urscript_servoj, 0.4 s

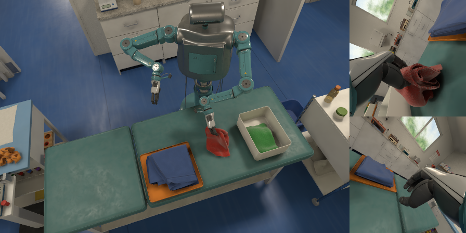R joints 73 73 -85 139 11 -67 84, 480 -261 963, 39 0 -92, 92 0 39, 26, tips 15 27 124, 21 67 126, 4 68 125. L joints 73 18 -97 86 11 -96 90, 579 154 831, 21 41 -89, -91 -24 -33, 8, tips 3 -36 123, 21 -54 125, 4 -63 127. Torso joints 292. Base. Camera 1377 151 2253, -52 -17 -84, -21 98 -7
servoj([1.2752, 1.2689, -1.4829, 2.4295, 0.1924, -1.1692, 1.4695]) # right
rq_move(186) # right
set_thumb([0.015, 0.027, 0.124]) # right
set_index([0.021, 0.067, 0.126]) # right
set_middle([0.004, 0.068, 0.125]) # right
servoj([1.2731, 0.3158, -1.7014, 1.5062, 0.1863, -1.6672, 1.5680]) # left
rq_move(234) # left
set_thumb([0.003, -0.036, 0.123]) # left
set_index([0.021, -0.054, 0.125]) # left
set_middle([0.004, -0.063, 0.127]) # left
set_torso([0.292])
set_base([0.000, 0.000, 0.0000])

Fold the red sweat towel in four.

servoj([1.2747, 1.2687, -1.4832, 2.4294, 0.1914, -1.1690, 1.4699]) # right
set_thumb([0.015, 0.026, 0.124]) # right
set_index([0.021, 0.067, 0.125]) # right
servoj([1.1950, 0.2216, -1.7675, 1.4527, 0.0974, -1.7798, 1.7280]) # left
rq_move(255) # left
set_thumb([0.018, -0.069, 0.109]) # left
set_index([0.020, -0.035, 0.116]) # left
set_middle([0.005, -0.046, 0.120]) # left
set_base([0.000, 0.000, 0.0001])
